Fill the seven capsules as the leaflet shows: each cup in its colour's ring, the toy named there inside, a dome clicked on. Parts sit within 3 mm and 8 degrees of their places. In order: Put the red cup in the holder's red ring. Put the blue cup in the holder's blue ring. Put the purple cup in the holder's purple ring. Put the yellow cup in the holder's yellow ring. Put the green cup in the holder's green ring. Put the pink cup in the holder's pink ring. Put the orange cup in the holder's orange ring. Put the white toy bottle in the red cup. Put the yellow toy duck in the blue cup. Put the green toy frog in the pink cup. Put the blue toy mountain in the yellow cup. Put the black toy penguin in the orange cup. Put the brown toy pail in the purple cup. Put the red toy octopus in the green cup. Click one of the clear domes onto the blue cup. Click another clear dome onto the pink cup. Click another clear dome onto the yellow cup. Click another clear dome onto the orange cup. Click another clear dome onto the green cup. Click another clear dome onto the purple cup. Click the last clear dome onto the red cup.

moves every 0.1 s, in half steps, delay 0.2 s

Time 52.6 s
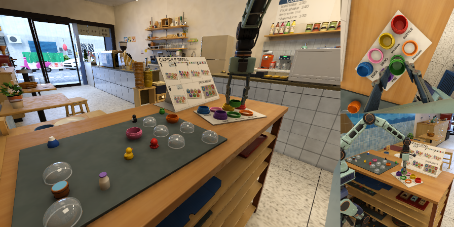C520 R575547422500600500597500474051e562435345

R501540498
R501536498
R501532498
R500524500500500500512
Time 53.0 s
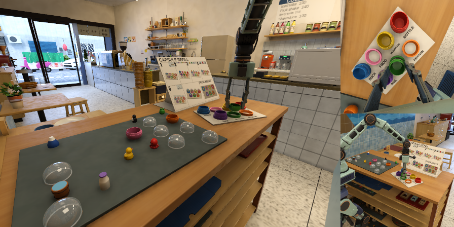C520 R575553422500600500597500474051e562437347

R500514500
hold
hold
hold
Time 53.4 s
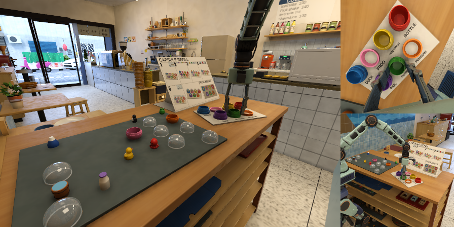C520 R575558421500600500597500474055e562439349

hold
R500476500
R497454498500500500505
R473450487500496500500
R446460473500490500500
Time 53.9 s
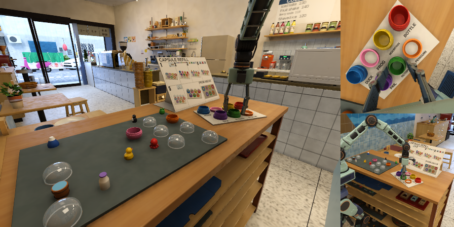C520 R575556421500600500597500474063e562438349

R425476462500480500500
R415488458500472500500
R412496456498470499500
R408498453497472501500
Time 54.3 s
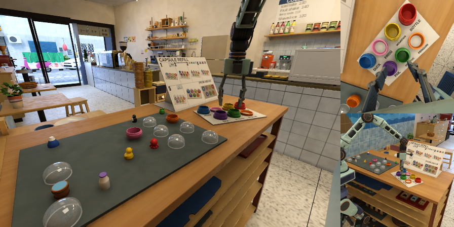C520 R565548416500600501598501482068e559431341

R407498455500474500500
R407498455500474500500
R408498453500474500500
R408498453499476502500
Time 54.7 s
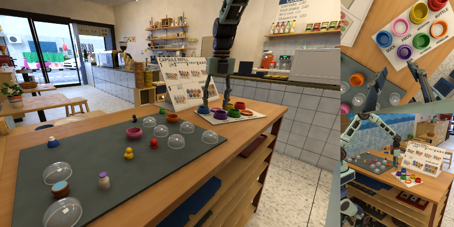C520 R548547407500600500600500501068e553427333

R408498453497476501500
R407498452498474499500
R406496454500474500500
R408496453499474502500
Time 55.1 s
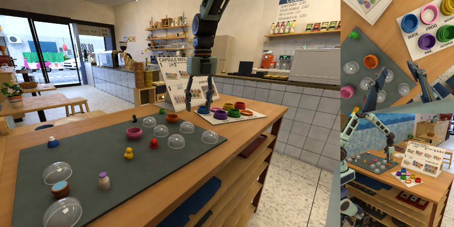C520 R526547395500600500597500522068e547425327

R407498455499474502500
R406498454500474500500
R407498452500474500500
R408498453499474502500
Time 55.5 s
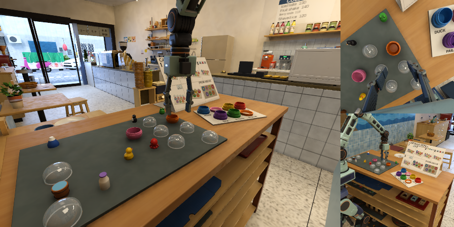C520 R506546385500600500591500541068e541425323

R408498453499472502500
R412500456500472500500
R421504459500476500500
R437508468499480502500
